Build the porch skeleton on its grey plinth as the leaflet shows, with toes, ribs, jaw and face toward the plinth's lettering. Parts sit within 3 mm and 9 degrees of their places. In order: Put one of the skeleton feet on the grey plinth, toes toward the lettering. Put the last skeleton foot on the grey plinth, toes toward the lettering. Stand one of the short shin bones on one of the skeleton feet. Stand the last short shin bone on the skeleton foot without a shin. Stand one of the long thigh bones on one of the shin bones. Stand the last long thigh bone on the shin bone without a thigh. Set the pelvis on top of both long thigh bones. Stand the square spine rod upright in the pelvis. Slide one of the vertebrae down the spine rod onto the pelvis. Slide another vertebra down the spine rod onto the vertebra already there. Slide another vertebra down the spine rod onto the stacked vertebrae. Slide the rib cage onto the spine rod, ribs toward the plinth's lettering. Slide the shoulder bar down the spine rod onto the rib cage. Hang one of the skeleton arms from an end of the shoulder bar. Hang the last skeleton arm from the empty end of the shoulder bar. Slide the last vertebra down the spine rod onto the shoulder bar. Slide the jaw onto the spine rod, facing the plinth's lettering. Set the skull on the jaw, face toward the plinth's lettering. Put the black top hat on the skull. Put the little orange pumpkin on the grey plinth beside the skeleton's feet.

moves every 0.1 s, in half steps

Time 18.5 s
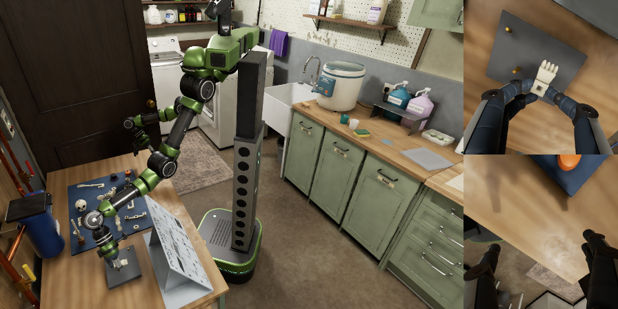C534 R362746610500600500404500528126t500425646i512574647m488574647e428665628 L383750415498600505575504434012t500515645i512482647m488489645e426674488

L502506501500502500500
L502506501
L504508501
L504508501
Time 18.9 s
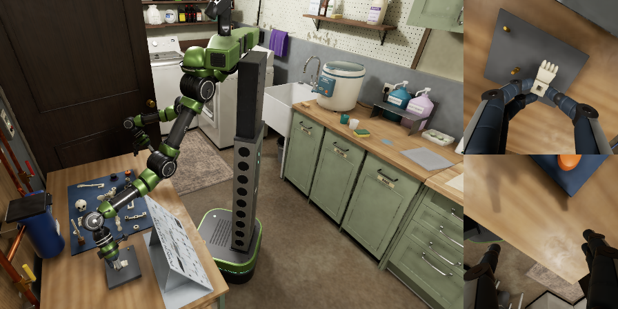C534 R362746610500600500404500528126t500425646i512574647m488574647e428665628 L383752414499600505575504434012t500515645i512482647m488489645e426674487

L503510503
L501512503
L501512503
L502512501
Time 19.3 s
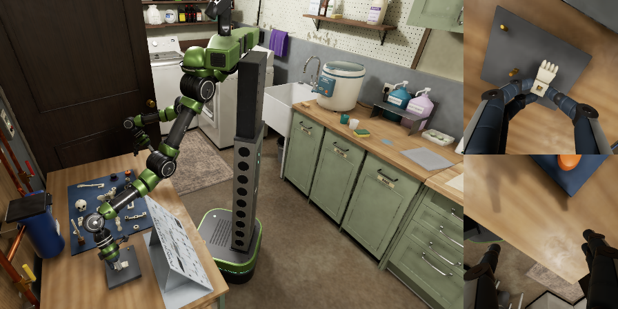C534 R362746610500600500404500528126t500425646i512574647m488574647e428665628 L383754415499600505575504434012t500515645i512482647m488489645e425673487

L504512501
L504512501
L502512501
L502512501
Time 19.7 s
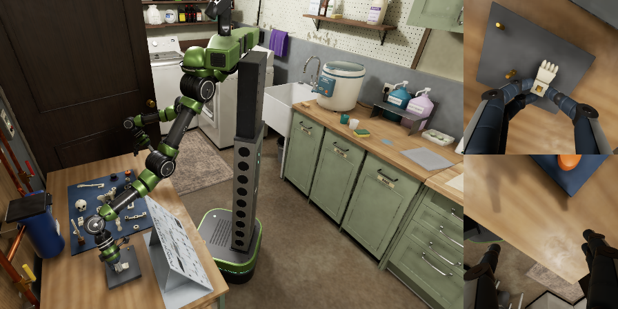C534 R362746610500600500404500528126t500425646i512574647m488574647e428665628 L383757414499600505575504434012t500515645i512482647m488489645e424672486

L501510503
L501508503
hold
hold
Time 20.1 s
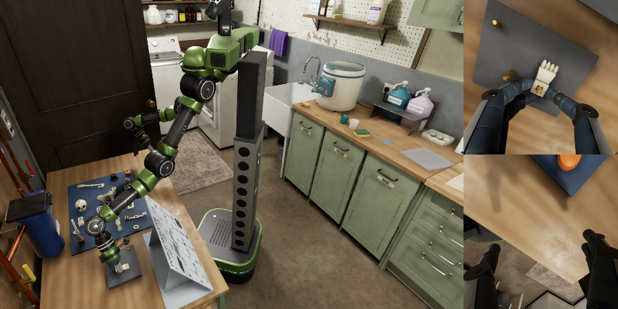C534 R363746610500600500404500528126t500425646i512574647m488574647e428665628 L383758414499600505575504434012t500515645i512482647m488489645e424671485

hold
hold
L502498501
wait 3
Lt500497499i500505498
Lt500499500i500501500
Lt500501500i500499500m500499500
Lt500503500i500497500m500497500
Lt500504500i500496500m500495500
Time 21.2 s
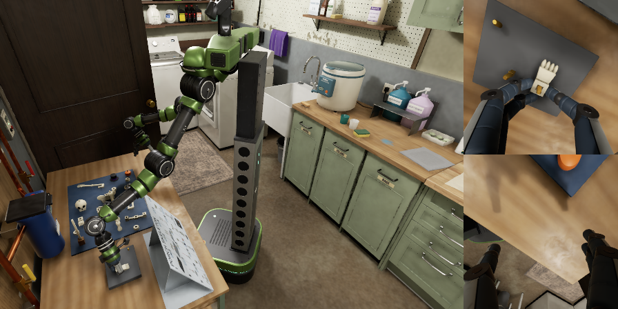C534 R362746610500600500404500528126t500425646i512574647m488574647e428665628 L383758414499600505575504434014t500516645i512480647m488488645e424671485

Lt500504500i500496500
Lt500504500i500498500
Lt500504500i500501500
L501496503t500504500
L492488500i500501500
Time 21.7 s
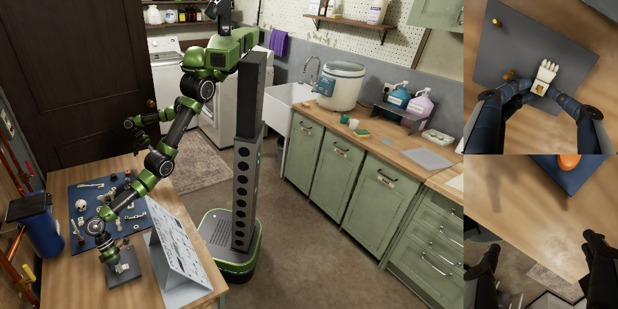C534 R362746610500600500404500528126t500425646i512574647m488574647e428665628 L383758414499600505575504434022t500520645i512478647m488484645e424671485

L478470497t500509501i500495500m500493501
L461436496500504500500t500507501m500491502
L447406509497512501500t500505501
L436384532497528501500t500501500m500494501
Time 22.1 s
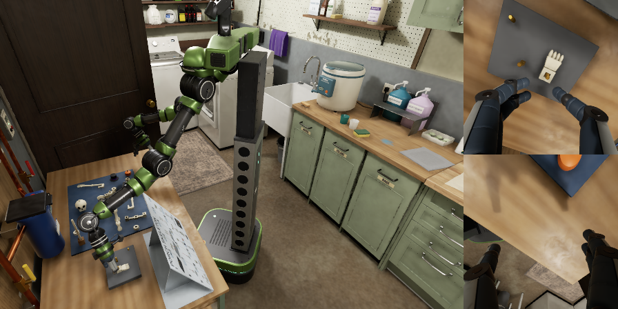C534 R362746610500600500404500528126t500425646i512574647m488574647e428665628 L377750414499600505573504432035t500528646i512474647m488477646e421670485

L429380562496544501500
L421386586496562501500
L413398605495574503500
L406414615495582503500
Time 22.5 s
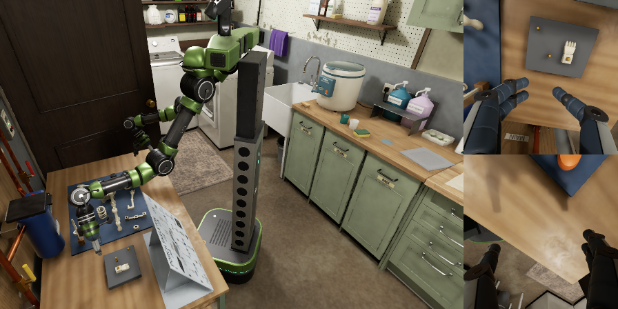C534 R362746610500600500404500528126t500425646i512574647m488574647e428665628 L364732425499600502549502413037t500527645i512473647m488474647e422677496

L399430624495588503500
L396444627493592502500
L393460630493592502500
L392474632493594502500
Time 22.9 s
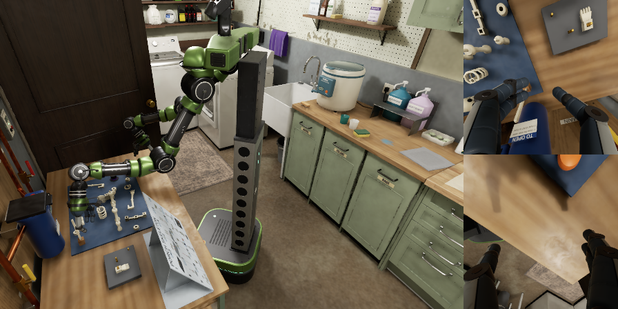C534 R362746610500600500404500528126t500425646i512574647m488574647e428665628 L347722446498600499500499400037t500527645i512473647m488473647e421681507

L390490631492594504500
L390508631492594504500
L393526630494594505500
L396546627494590505500
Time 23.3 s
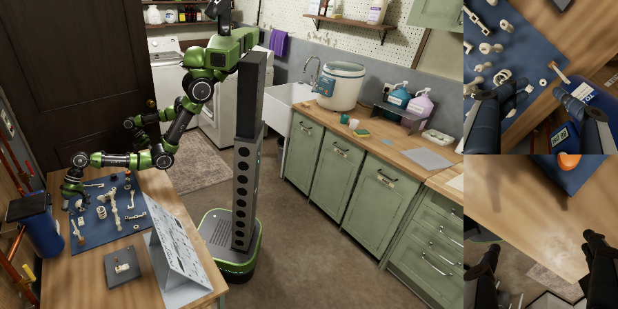C534 R362746610500600500404500528126t500425646i512574647m488574647e428665628 L328722467497600496449495414037t500527645i512473647m488473647e419682515

L403566617494584505500
L417592598496572505500
L437604575497554503500
L462598547499532504500
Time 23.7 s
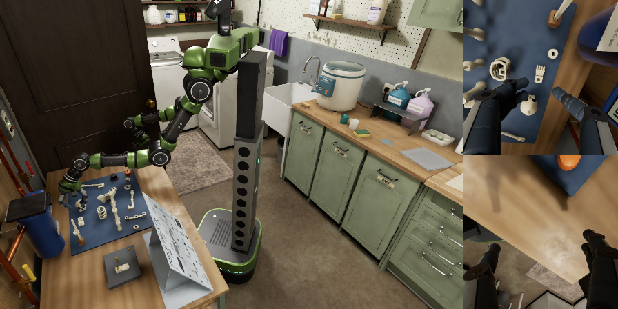C534 R362746610500600500404500528126t500425646i512574647m488574647e428665628 L313736484494600496417492444037t500527645i512473647m488473647e415680519

L484576524499516502500
L497546510501506503500
L501520503
hold
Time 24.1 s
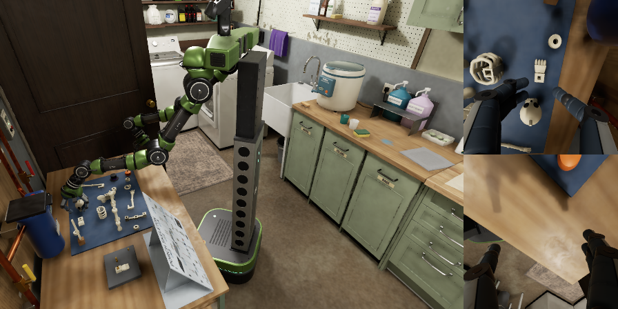C534 R362746610500600500404500528126t500425646i512574647m488574647e428665628 L310746487493600496414492450037t500527645i512473647m488473647e413679520

hold
hold
hold
R504506501e494500500 L502504501e496504499
R504520501e494514500 L504518501e496518499
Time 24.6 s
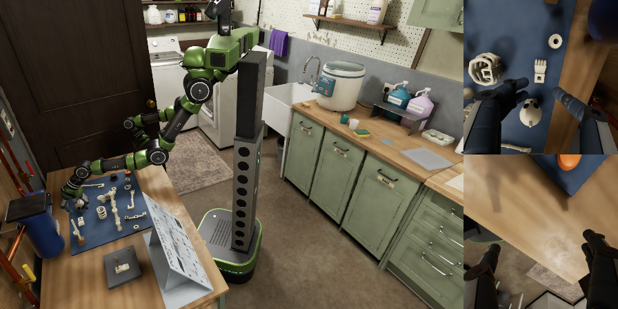C534 R362747610500600500404500528126t500425646i512574647m488574647e428666628 L310746487492600496414492450037t500527645i512473647m488473647e413679520

R504532501e494528500 L504532501e496532499
R501536503e494534500 L502536501e496538499
R501526503e494526500 L502526501e496528499
hold
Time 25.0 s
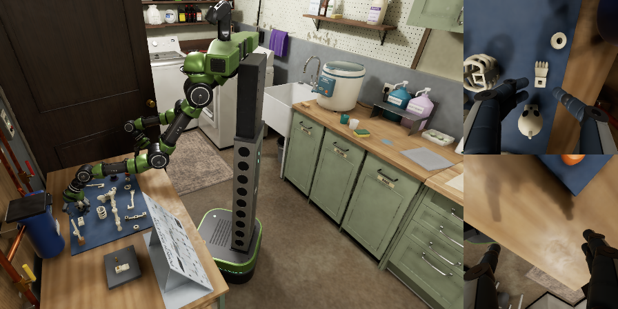C534 R362752610500600500404500528126t500425646i512574647m488574647e428671628 L310752487493600496414492450037t500527645i512473647m488473647e413685519

hold
hold
hold
hold
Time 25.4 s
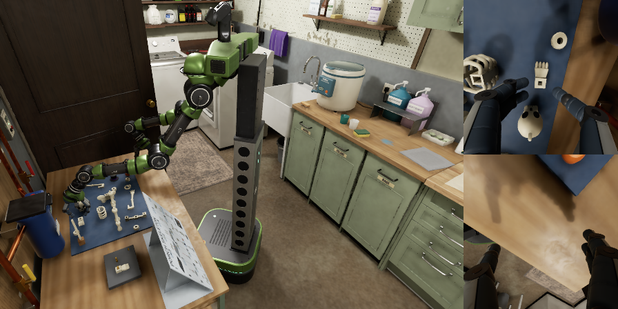C534 R362753611500600500404500528126t500425646i512574647m488574647e428672628 L311752487492600496414492450037t500527645i512473647m488473647e413686519

hold
L501502503
L501508503
L501518503
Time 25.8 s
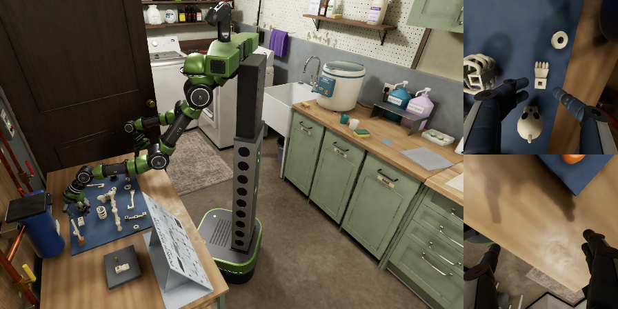C534 R362753610500600500404500528126t500425646i512574647m488574647e428672628 L310753487492600496414492450037t500527645i512473647m488473647e413685520

L500528500497502501500
L500536500
L500536500t500496500i500505500m500504500
L500530500t500488500i500513500m500512500
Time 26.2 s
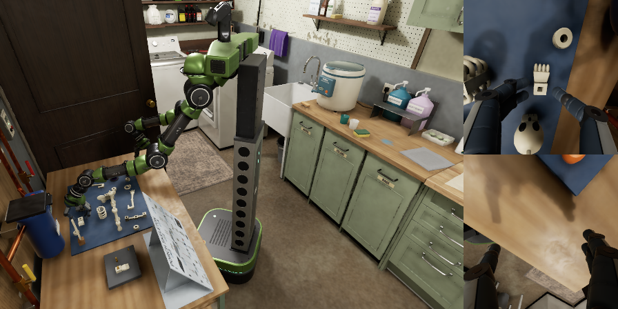C534 R362753610500600500404500528126t500425646i512574647m488574647e428672628 L310759487492600495413491451034t500526645i512475647m488475647e411684519

L500520500m500512500
Lt500495500i500505499m500505500
Lt500495498i500505498m500504498
Lt500489495i500510496m500509496
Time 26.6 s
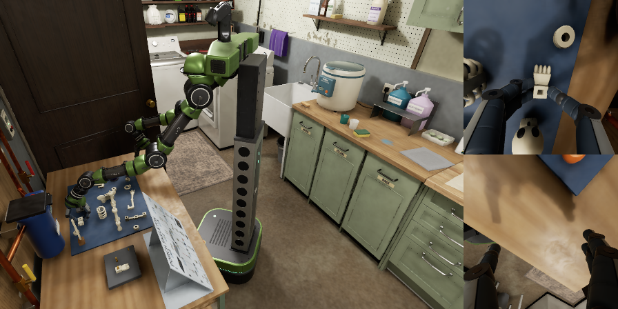C534 R362753611500600500404500528126t500425646i512574647m488574647e428672628 L310761487492600495413491451019t500518645i512482647m488482646e410683519

Lt500483492i500515495m500514495
Lt500483493
Li500514495
R504498501
